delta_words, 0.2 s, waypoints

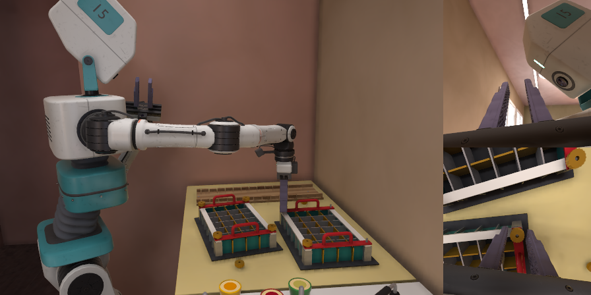R 203 452 1105, 0 100 0, 17 0 99, 35. L -261 17 1146, 21 -74 -63, -98 -14 -16, 30. Base. Camera 1347, -1 21 98, 100 3 0

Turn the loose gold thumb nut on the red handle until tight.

R right 0 ccw 26 B500500500
